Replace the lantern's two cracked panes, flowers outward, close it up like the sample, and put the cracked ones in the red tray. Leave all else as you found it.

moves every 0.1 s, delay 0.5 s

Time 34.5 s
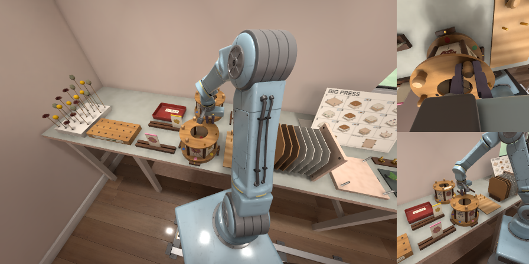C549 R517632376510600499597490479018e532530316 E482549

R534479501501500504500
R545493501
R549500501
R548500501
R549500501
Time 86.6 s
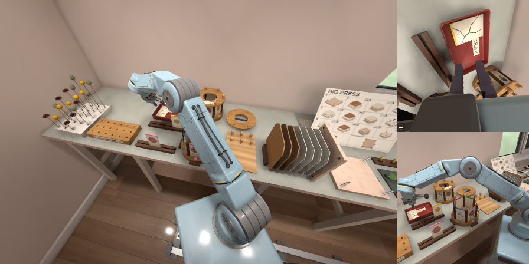C549 R442630415509593536523462590022e495560340 E482549

R532511478490499502500
R522508483492499501500
R511504491
hold
hold
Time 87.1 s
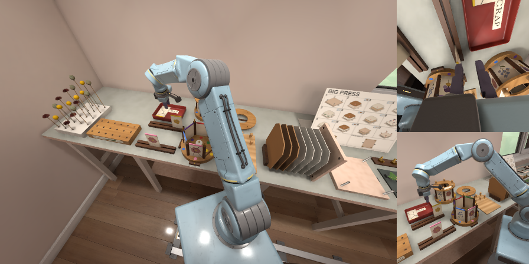C549 R463629400502600509522491597022e515548338 E482549

hold
hold
R500508501499502500500
R499516502
R499519503500502500500
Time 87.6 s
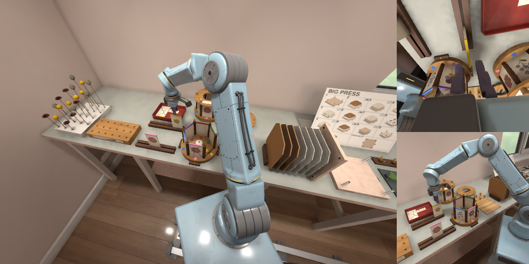C549 R471631394500600500521500598022e520546338 E482549

R500518503
R501516504
R502513505
R501506504
hold
hold
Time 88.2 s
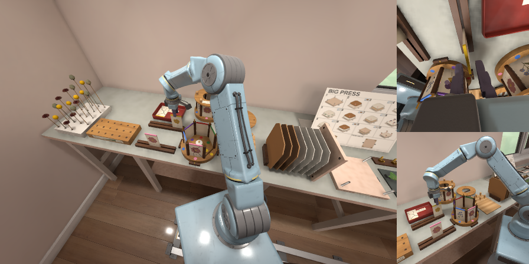C549 R471637394500600500524500597022e519549341 E482549

R500500500500500500478
hold
hold
hold
hold
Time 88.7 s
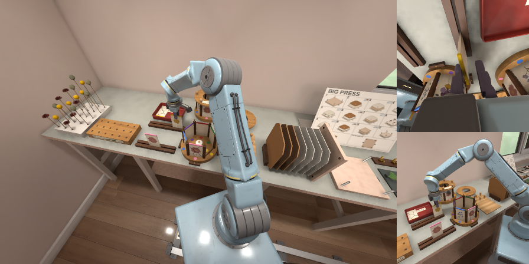C549 R471642396500600500524500597022e519551343 E482549

hold
hold
hold
R500489500
R500476500500499500500
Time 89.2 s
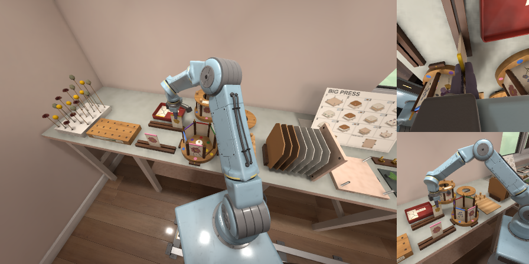C549 R471642396500600500524500597004e519551343 E482549

R500465499500495500500
R500457499500491500500
R500452500500489500500
R501450499500488500500
R504449495500486500500
R510452489500484500500
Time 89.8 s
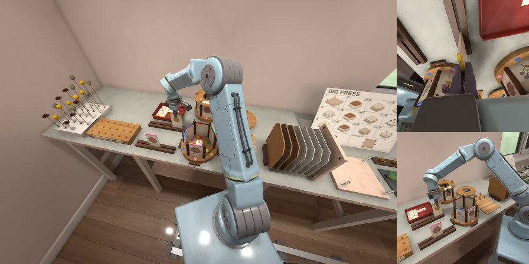C549 R471635396500600500522500598004e520548340 E482549

R520463481500484499500
R528473472500484499500
R534486466500484500500
R536495464500486500500
R536500464499487500500
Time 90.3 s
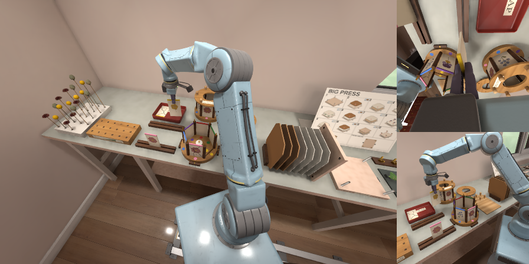C549 R472609394500600500499500600004e523540331 E482549

R536500463499487500500
R536500464500487500500
R536500464500487499500
R536500463500488499500
R536501464500487500500
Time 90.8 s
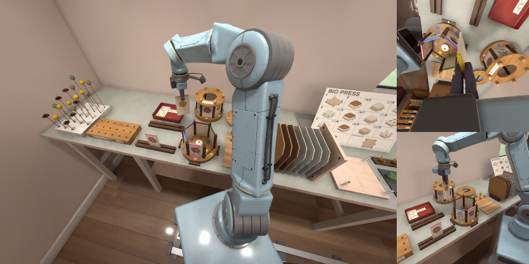C549 R489599378500600500470500595004e535527310 E482549

R535506465500486500500
R532514468500485499500
R523529478499485499500
R513543489499487500500
R505550497500492500500
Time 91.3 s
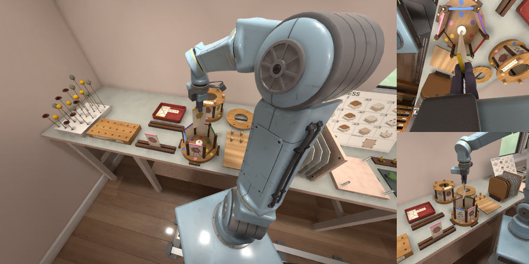C549 R509599357500600500448500585004e535519283 E482549

R501546499
R499538500500500500500
R499527501
R499514500
R500504500
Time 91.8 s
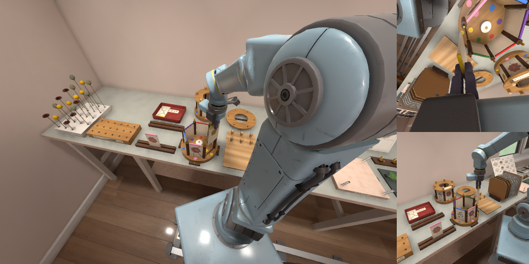C549 R521614345500600499428501569004e535519279 E482549

hold
hold
hold
R499507502e506502510
R497514504
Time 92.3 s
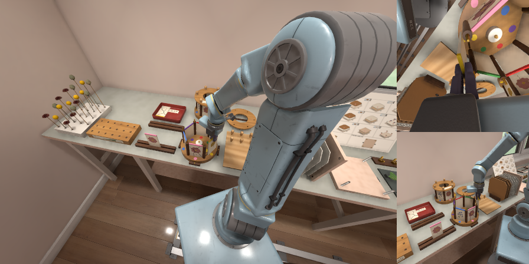C549 R521629345500600499427501569004e538520290 E482549

R495514506
R492510506500499501500
R495509505
R499510502500500500500
hold
R500504500
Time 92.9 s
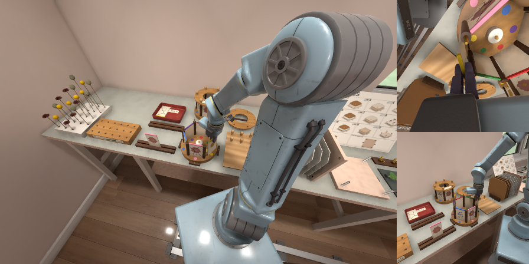C549 R520633346500600499428501569004e541522296 E482549

hold
R501504500
hold
R501500500
R500498499
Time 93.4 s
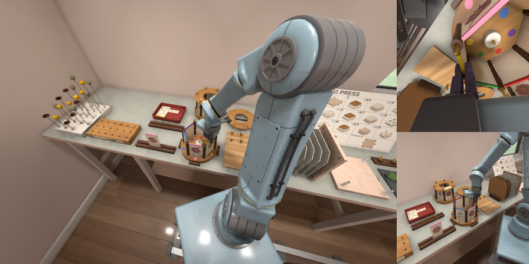C549 R518636348500600500427500568004e541523300 E482549

R499500499
R499504499
R500505500
hold
hold
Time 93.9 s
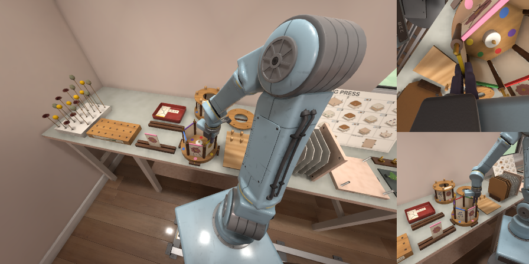C549 R518636348500600500427500568004e541523299 E482549

hold
R500503500
R500506500501500501500
R500505500
R500502500
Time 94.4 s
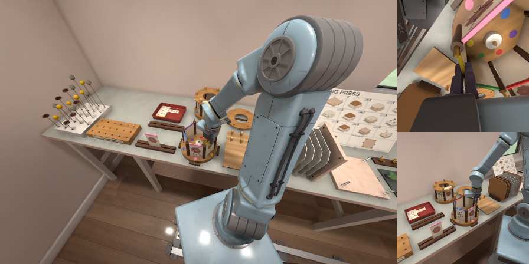C549 R518638347500600499427500568004e541523301 E482549

hold
hold
R500501500500500500506
hold
R500501500500500500510
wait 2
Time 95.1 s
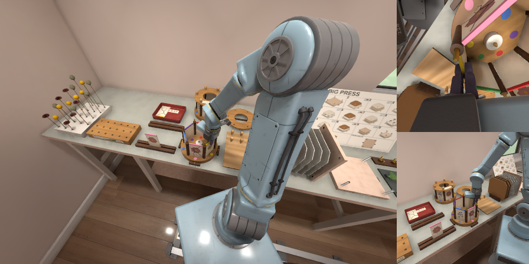C549 R518639347499600500427499568004e541524302 E482549

hold
hold
hold
hold
R500500500501500500494
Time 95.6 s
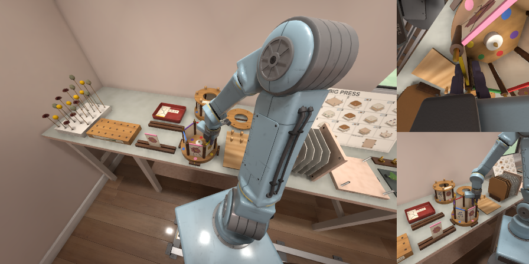C549 R518639347499600500427499568016e542524302 E482549

hold
R500500500500500500500
hold
hold
hold
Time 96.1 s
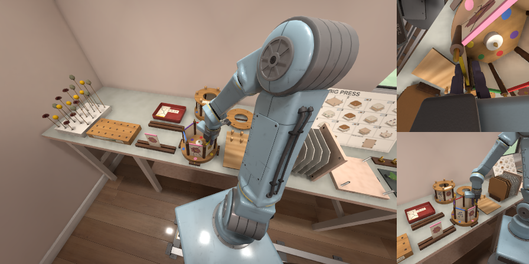C549 R518639347499600500427499568016e541524302 E482549

R500500499
R501500499500500500506
hold
R501500499500500500508
R501500499
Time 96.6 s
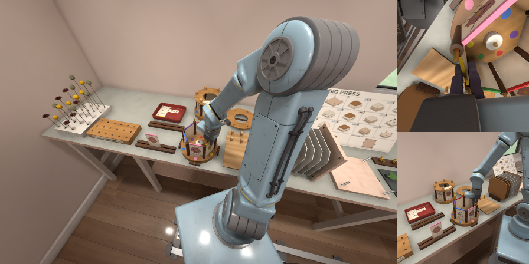C549 R518639347499600501427499568010e541524302 E482549

R502500499500500500504
R502500499
hold
R500500499
hold
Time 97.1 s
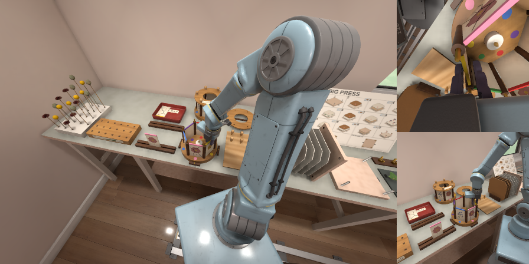C549 R519639347499600501427499568018e542524302 E482549

hold
hold
hold
hold
hold
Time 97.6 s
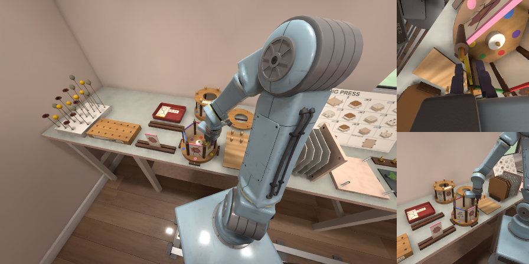C549 R519639346499600500427499568022e542523301 E482549

R501489499
R501478499500502500500
R500472499500511500500
R499473499500521500500
R494476498500527500500
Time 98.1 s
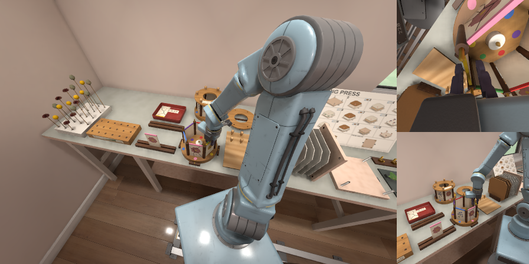C549 R519639346499600501427499568022e542523301 E482549

R488483496499529500500
R482492495499529500500
R477499493500530500500
R473504492500530500500
R471506491499530500500
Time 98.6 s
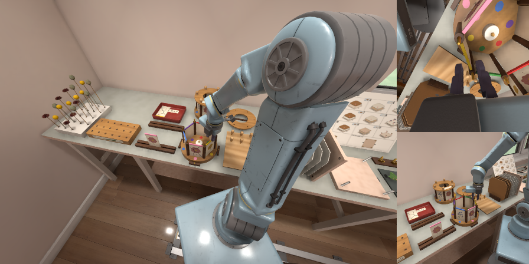C549 R519627346499600501444499583022e538520288 E482549

R473506492499527500500
R479505493500522500500
R488503496500513500500
hold
hold
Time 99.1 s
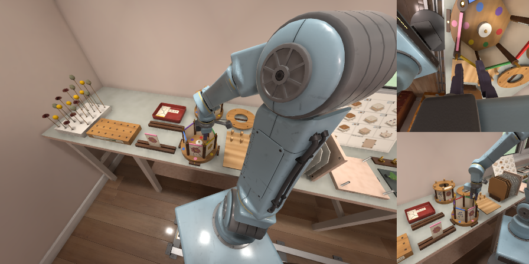C549 R507625343500600500497500600022e535520288 E482549

hold
hold
hold
R500509500500500501500
R500518500
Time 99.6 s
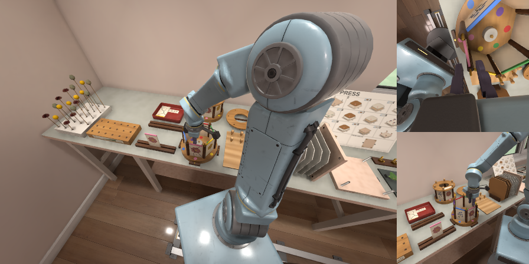C549 R500627340501600500523500597022e534521290 E482549

R500522500
R500522501
R501519504
R502514507
R501507505
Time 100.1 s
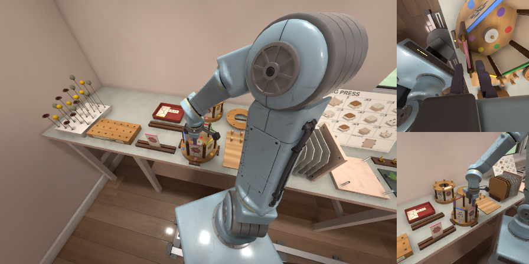C549 R500629340500600500523500597022e534521292 E482549

R500502501
hold
R500500500501500500478
hold
hold
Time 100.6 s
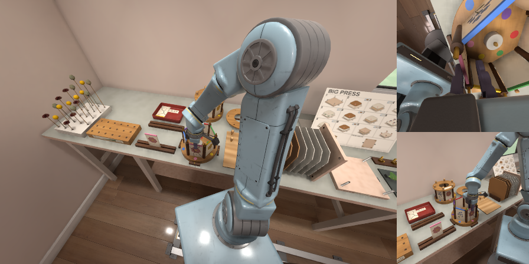C549 R500639342500600500523501597022e533524303 E482549

hold
hold
hold
hold
hold
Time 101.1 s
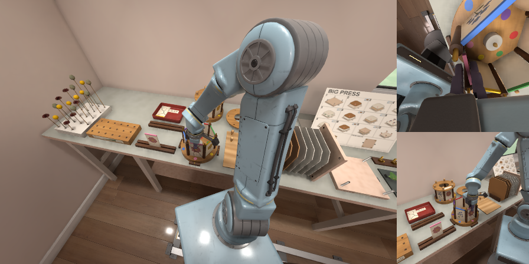C549 R500639342500600500523500597005e533524303 E482549

R501488500
R501474500500500500500
R500462500
R500454500
R500449499
R499448500
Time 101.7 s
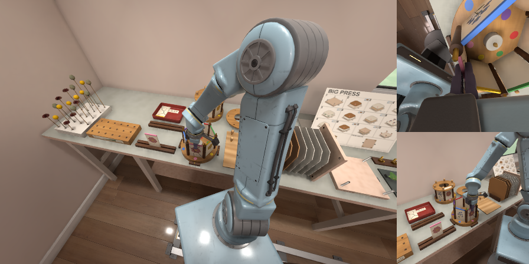C549 R501637342500600500523500597004e534523301 E482549

R497452506503500499500
R493458516506500498500
R486476530508500498500
R480493543509501498500
R477503549509501498500
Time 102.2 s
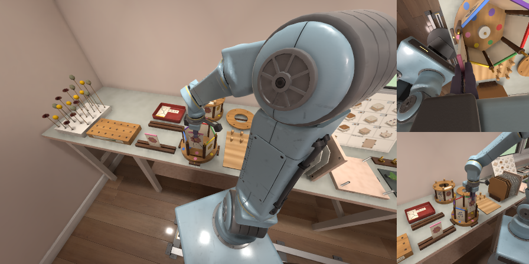C549 R500612342500600501523499597004e533519280 E482549

R477505548509501498500
R477506549510500498500
R477508549510500498500e494514546
R477510547510501498500
R478514547509501498500
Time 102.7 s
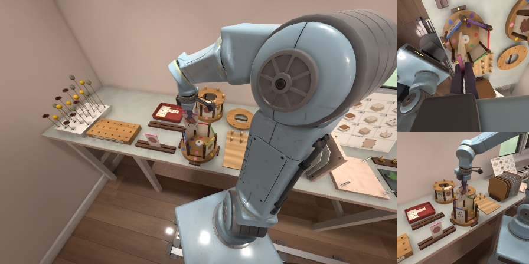C549 R493601359504599515523485596004e533520289 E482549

R478517545509500498500
R479520544510500498500
R480523543510501498500
R480526542510501498500
R481530540510500498500
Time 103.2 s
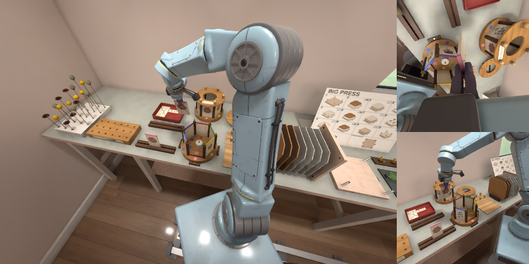C549 R480606386508595532523467592004e528529314 E482549

R482533539510500498500
R483533537509500498500
R484532533508501498500
R486527527507500498500
R490519519506500498500
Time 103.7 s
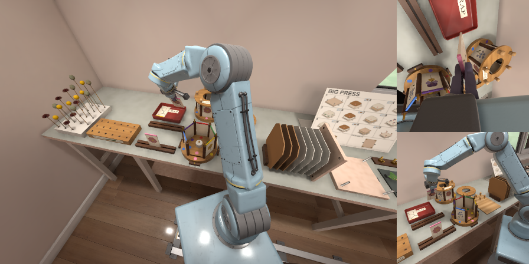C549 R469619409512587548522451584004e516542331 E482549

R495510510
R498504503
hold
hold
hold
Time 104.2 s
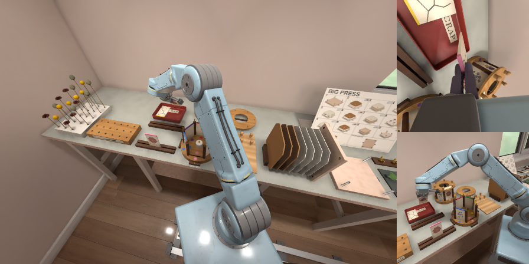C549 R462634425516579559521439576004e503556342 E482549

hold
R502510501e503504505
R503520502
R503523504
R502521505500499500500
R503517508
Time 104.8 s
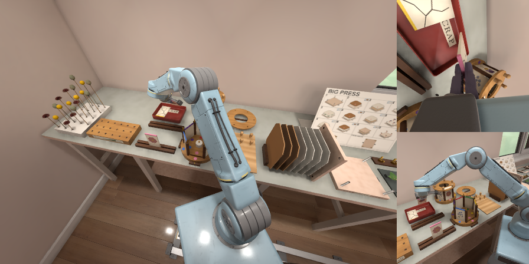C549 R461635426516579559521438576004e503557342 E482549

R503513509500500500516
R502507506
hold
R500500500
hold
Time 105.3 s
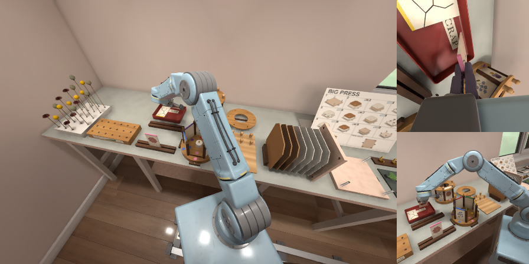C549 R463645429516579559520439576004e502563346 E482549

hold
hold
R498506494
R497512488
R496516485
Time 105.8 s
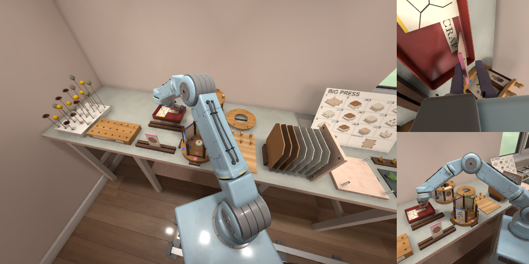C549 R464647430516579559520438576022e502564348 E482549

R496518485
R496519486
R496517489
R498515491
R498514492
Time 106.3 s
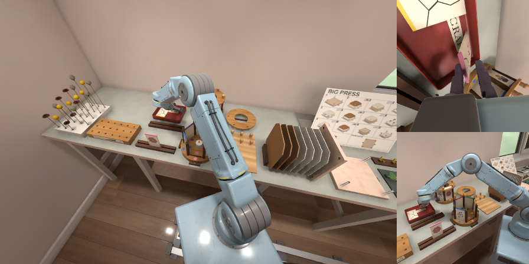C549 R462652426516579560520438576022e500564347 E482549

R499508495
hold
hold
hold
R498492494
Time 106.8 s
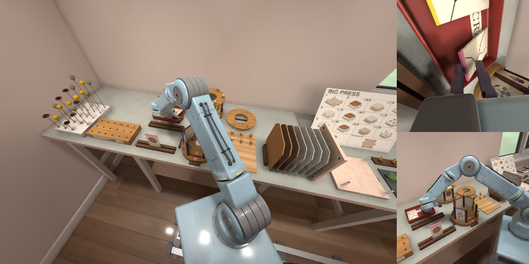C549 R461661420516579560521438576022e496566346 E482549

R497483488
R495476485498500501500
R495473485495499501500
R496465484492499502500e520479492
R495459481489499503500
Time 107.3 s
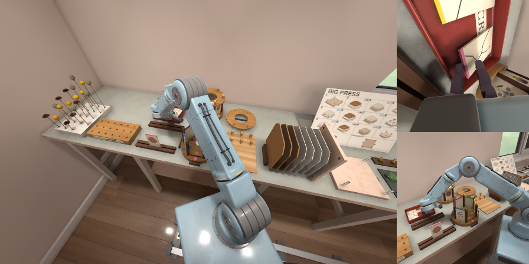C549 R461660418516579559521439576022e496565345 E482549

R494457480488499503500
R492458477487499503500
R490464469486499503500
R488473463486499503500
R486485456486499503500
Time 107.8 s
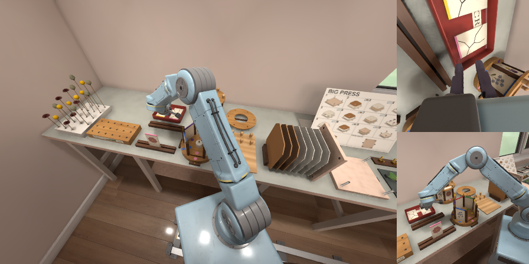C549 R458643410513585551521448583022e503554339 E482549

R485496453486499503500
R485504452487499503500
R484509452487499503500e502498499
R485510453488500503500
R486510457489500502500
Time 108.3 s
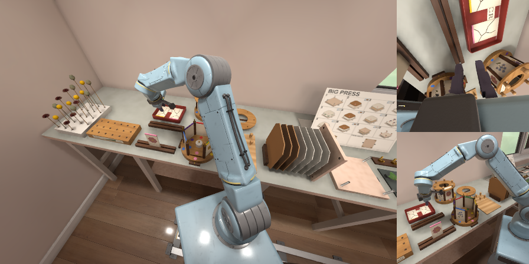C549 R452626392507596528522471593022e510545333 E482549

R488508463491499502500
R492506476494499501500
R496503487496500501500
hold
hold
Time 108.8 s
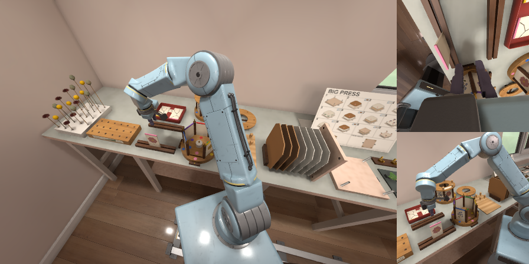C549 R444630366501600506522494597022e510543331 E482549

hold
hold
R501508499
R502515498500501500500
R502519499
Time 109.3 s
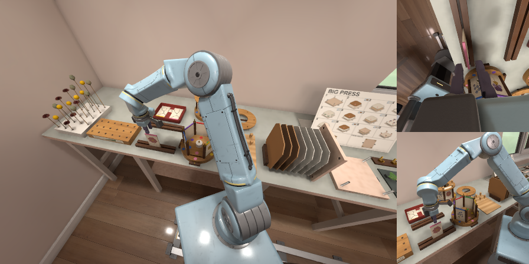C549 R442631359500600500522500598022e509543331 E482549

R501518501
R501516504
R501513505
R501507503
hold
hold
